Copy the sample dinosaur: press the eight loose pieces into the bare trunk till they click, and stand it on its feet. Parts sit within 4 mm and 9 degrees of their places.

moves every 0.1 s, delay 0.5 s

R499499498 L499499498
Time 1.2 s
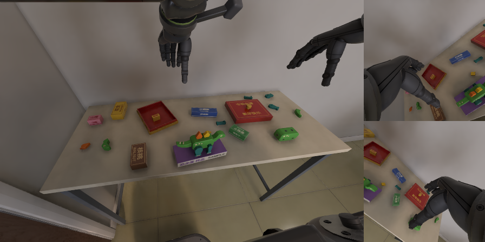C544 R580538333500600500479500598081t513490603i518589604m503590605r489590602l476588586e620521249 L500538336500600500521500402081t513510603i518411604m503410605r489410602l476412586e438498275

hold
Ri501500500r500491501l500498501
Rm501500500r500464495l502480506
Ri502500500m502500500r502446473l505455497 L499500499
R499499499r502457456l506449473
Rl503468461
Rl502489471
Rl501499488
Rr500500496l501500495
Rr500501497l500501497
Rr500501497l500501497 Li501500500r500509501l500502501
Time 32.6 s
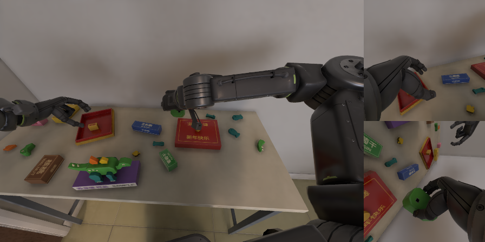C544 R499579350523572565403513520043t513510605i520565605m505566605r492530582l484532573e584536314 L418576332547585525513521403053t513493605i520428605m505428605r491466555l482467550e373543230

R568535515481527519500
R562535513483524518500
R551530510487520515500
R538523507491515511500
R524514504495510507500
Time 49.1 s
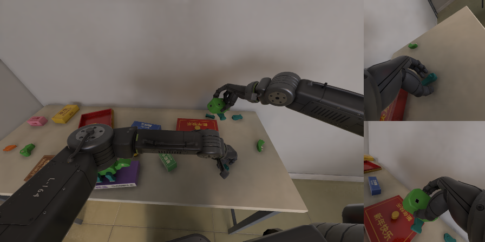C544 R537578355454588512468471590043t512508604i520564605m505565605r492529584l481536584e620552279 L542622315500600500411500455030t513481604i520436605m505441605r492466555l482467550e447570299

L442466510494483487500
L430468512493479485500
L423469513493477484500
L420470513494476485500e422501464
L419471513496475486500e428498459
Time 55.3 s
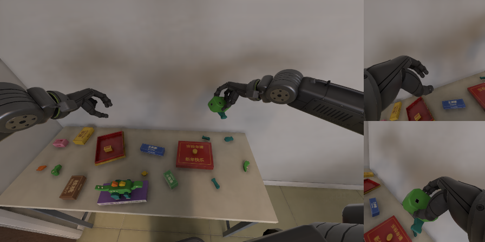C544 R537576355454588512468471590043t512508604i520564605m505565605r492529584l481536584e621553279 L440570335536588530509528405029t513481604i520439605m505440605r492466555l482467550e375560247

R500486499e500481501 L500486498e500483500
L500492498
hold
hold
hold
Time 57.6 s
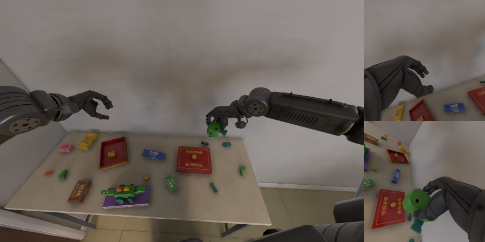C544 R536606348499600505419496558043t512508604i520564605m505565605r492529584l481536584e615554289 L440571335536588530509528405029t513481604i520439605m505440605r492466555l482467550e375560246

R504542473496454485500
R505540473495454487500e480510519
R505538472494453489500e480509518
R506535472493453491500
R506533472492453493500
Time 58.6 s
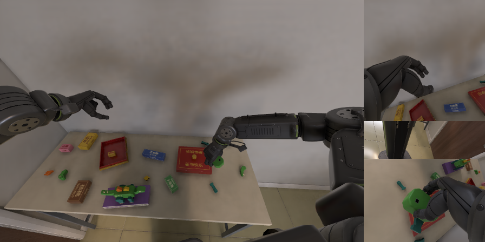C544 R540643330529592526427539444043t512509604i520564605m505565605r492529584l481536584e602560304 L440571335536588530509528405029t513481604i520439605m505440605r492466555l482467550e375560246

R507525468483455504500
R507522469483458504500
R506519471484462505500
R505515476486469504500
R504510482489477504500
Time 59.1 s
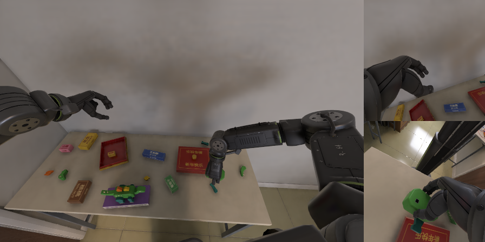C544 R542656318515595526479529407043t512509604i520564605m505565605r492529584l481536584e595567308 L440571335536588530509528405029t513481604i520439605m505440605r492466555l482467550e375560246

R503506488493486502500
hold
hold
hold
R500499499
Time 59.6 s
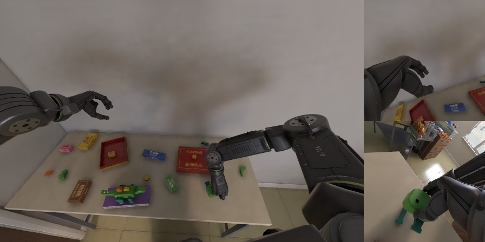C544 R544665306499600508532508406043t512509604i520564605m505565605r492529584l481536584e589573311 L440572334536588530509528405029t513481604i520439605m505440605r492466555l482467550e375560246

hold
R500499499500500501500
hold
hold
hold
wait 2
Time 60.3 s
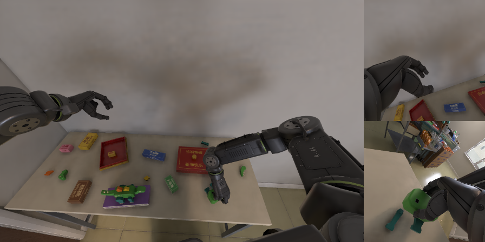C544 R544667303497600502544503410043t512509604i520564605m505565605r492529584l481536584e587575311 L440572335536588530509528405029t513481604i520439605m505440605r492466555l482467550e375560246

R501499499
R502499499
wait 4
R499501501500500499500
R498503502500501499500e492501504
R496506505500502498500
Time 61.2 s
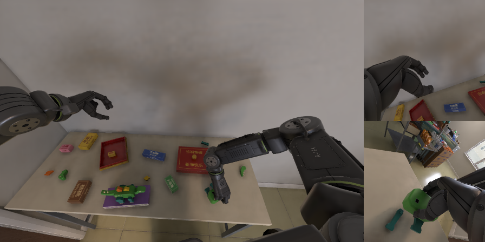C544 R545667303496600501544503410043t512509604i520564605m505565605r492529584l481536584e588575311 L440572335536588530509528405029t513481604i520439605m505440605r492466555l482467550e375560246

R495508506501503498500
R494511507501503498500
R495512507501503498500
R496512505
R498511503
R500510500
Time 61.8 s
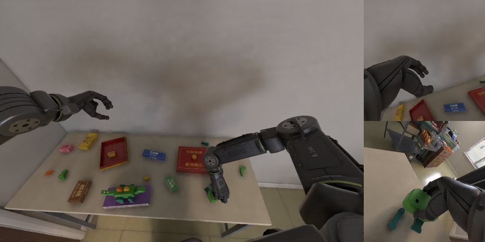C544 R544668304498600501542502409043t512509604i520564605m505565605r492529584l481536584e586575311 L440572335536588530509528405029t513481604i520439605m505440605r492466555l482467550e375560246

R500508499
R501506499
R500504499
hold
hold
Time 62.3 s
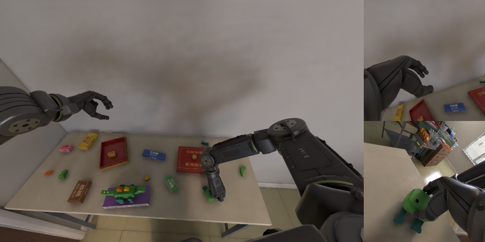C544 R542673307500600502540502408043t512509604i520564605m505565605r492529584l481536584e582578312 L440572334536588530509528405029t513481604i520439605m505440605r492466555l482467550e375560246

hold
R501502500500500501500
R502504500499500502500
R502506500499500503500
R503509500498500505500
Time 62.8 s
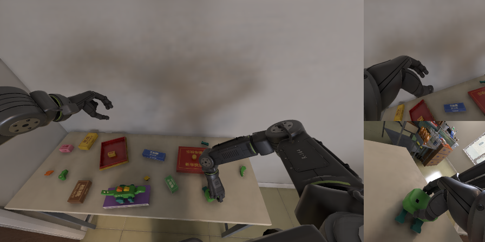C544 R542675307500600502540502408043t512509604i520564605m505565605r492529584l481536584e581580312 L440572335536588530509528405029t513481604i520439605m505440605r492466555l482467550e375560246

R503512501498500505500
R504514501497500506500
R504515501497500505500r500501501
R503515501498500504500r500502503
R503515501r499504506 L502500502
Rr499505507
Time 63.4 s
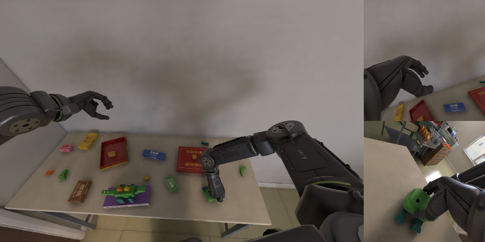C544 R543676307497600501540502408043t512509604i520564605m505565605r492529584l481536584e582581312 L440572335536588530509529405029t513481604i520439605m505440605r492466555l482467550e376560246

Rr499506508
Rr500508508
Rr499509509
hold
R503511501 Lt500506500i500495500m500494500
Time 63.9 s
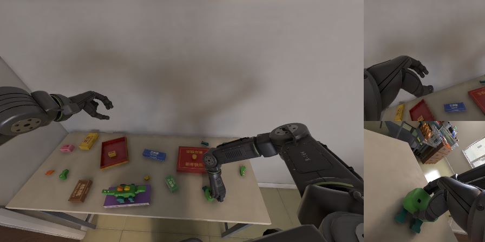C544 R543677308490600499540503408043t512508604i520563605m505564604r492528582l481536584e584582312 L440572335536588530509529405029t513481604i520439605m505440605r492466555l482467550e376560248

R502508501 Lt500512500i500489500m500488500
R502501501 Lt500516500i500485500m500485500
R502492500500500499500e500493503 Lm500489500
R501480500
R500468498r501501500
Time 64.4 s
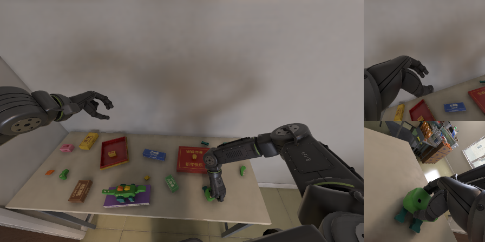C544 R543677308489599499540503408043t512508604i520563605m505564604r491528583l481536584e585581312 L440572335536588530509529405029t513481604i520439605m505440605r492466555l482467550e376560248

R498461498502498501500r501497496 L502501497499499498500
R494460500506496504500r502494492 L504506496497499496500
R488464504511491508500r501497496 L508515498492498492500
R482468509518487512500r500500501 L513525501487497488500
R476473514524482516500 L518534503483496483500
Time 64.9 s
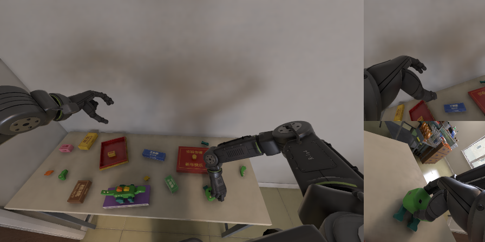C544 R543674307490599498540503408043t513508604i520563605m505564604r491533589l481536584e585579310 L440571335536588529509528404061t513497604i520424605m505424605r492466555l482467550e375560246

R472476517528479520500e512482496 L521541504479495479500
R468478518531476522500 L524544504477494477500
R467479518533475523500 L525546504476494476500
R466479519534475523500 L526548504476494476500
R467480520534475524500 L526549504476494476500
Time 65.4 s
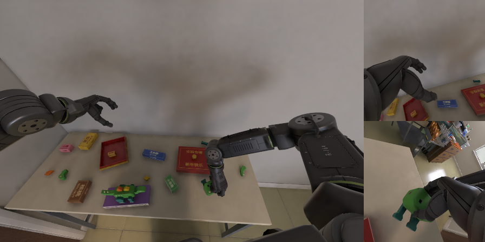C544 R539660309482598508546515413043t513508604i520563605m505564604r493528583l481536584e591571310 L442575335542587524512521403062t513498604i520424605m505424605r492466555l482467550e376561248

R467480521534475524500 L527549504476494476500
R467481522534475524500 L527549504475494476500
R467481522534475523500 L527549504475494476500e518528515
R467482522534475523500 L527550504475494476500
R467482522533475523500 L527550503476494476500
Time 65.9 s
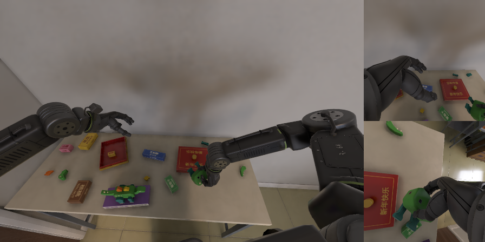C544 R525650318446576537558565451043t513508604i520563605m504564604r492529585l481536584e596565308 L453594336569572500520481404062t513498604i520424605m505424605r492466555l482467550e380569254

R468483522533476522500 L527550503476493476500
R471484520530478520500 L526548502477494477500
R475487518527480518500 L524543502479494479500
R480490514522484514500 L520536501483495483500
R486493510516488511500 L515527500487496488500
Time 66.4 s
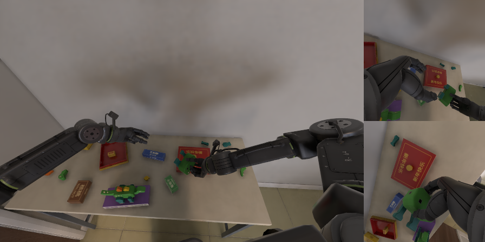C544 R509641328414534538539592506043t513508604i520563605m504564604r492529585l481536584e601569303 L465613338589542486514443419062t513498604i520424605m505424605r492466555l482467550e386581260

R492496506510493507500 L509517499492498492500
hold
L502503499
R500499500501500500500
R500500499
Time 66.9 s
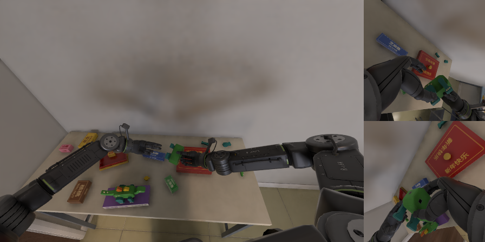C544 R498635335402501520510589545043t513508604i520563605m504564604r492529585l481536584e601579299 L474629339598512485500421439062t513498604i520424605m505424605r492466555l482467550e397595263

hold
hold
hold
hold
hold
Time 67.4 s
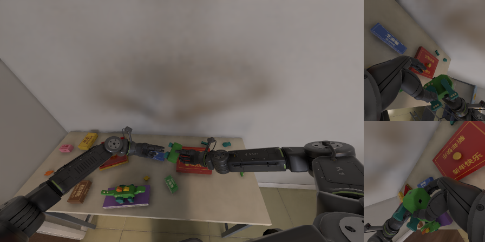C544 R496634337401494513502585553043t513508604i520563605m504564604r492529585l481536584e601584297 L476633339599504486496417444062t513498604i520424605m505424605r492466555l482467550e400599264

L502498500499503502500
L505497501499507504500
L511495502498512506500
L515495502498515508500
R500499499 L519496501498514508500
L521498499499512507500
L522499496499508504500
L521500493
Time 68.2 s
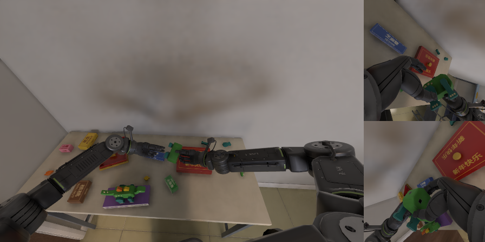C544 R496634337401494513502585553043t513508604i520563605m504564604r492529585l481536584e601583297 L477633339598506484496417445062t513498604i520424605m505424605r492466555l482467550e401598265

L518501492500502501500
L516501492
L512502494e503499503
L508501495
L504500497
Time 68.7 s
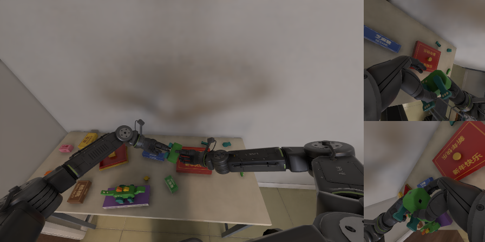C544 R496634336401494513502585553043t513508604i520563605m504564604r492529585l481536584e601583296 L485632339593514466494415448062t513498604i520424605m505424605r492466555l482467550e407595274

hold
hold
hold
hold
Lt500496500i500503500m500503500
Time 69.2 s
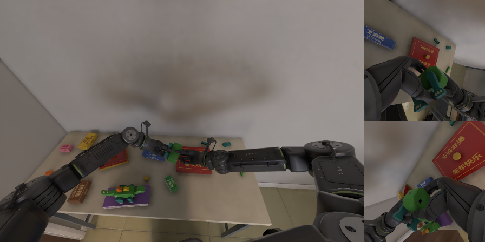C544 R496634337401494513502585553043t513508604i520563605m504564604r492529585l481536584e601583297 L490633337592515465494415448062t513498604i520424605m505424605r492466555l482467550e409595275

Lt500494500i500505500m500505500
Lt500494500i500505500m500505500
Lt500495500i500505500m500505500
Lt500495500i500505500m500505500
Lt500495500i500505500m500505500
Lt500499500i500501500m500501500
Lt501483498i499508500m500507499r500500499l500500499
Lt502468492i499516498m499515496r500500497l500500498
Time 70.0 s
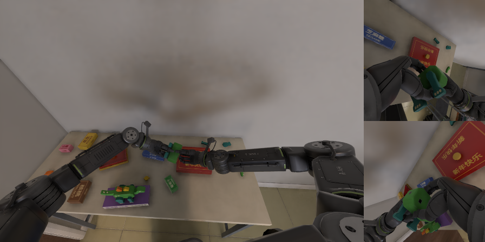C544 R496634336401494513502585553043t513508604i520563605m504564604r492529585l481536584e601583297 L490633337592515465494415448052t513493604i520428605m505428605r492466555l482467550e409595275

Lt504458485i498522496m499521494l501500498
Li498522495l501500498
Lt504458484i498524494m500523492r500500498l501500498
Lm500523493r500500498
Lr500500498l500500498
hold
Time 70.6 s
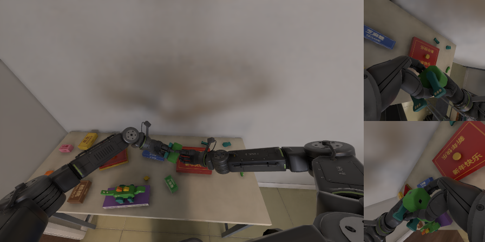C544 R496634336401494513502585553043t513508604i520563605m504564604r492529585l481536584e601583297 L490633337592515465494415448044t513488604i520431606m505431605r492466554l482467549e409595275

Li498523495m499522493r500500498l500500498
hold
Lr500502505l502501506
hold
Lr500502505
Lr500503504l501501505
Lr500503504l502501504
Lr500503504l502501504
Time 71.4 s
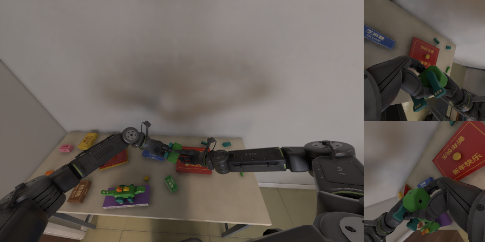C544 R496634336401494513502585553043t513508604i520563605m504564604r492529585l481536584e601583297 L490633337593515465494415448043t513488605i520432605m506432605r492466550l482467545e409595275

Lr500503504l502501504
hold
hold
hold
Rt501523496i499489498m500489497
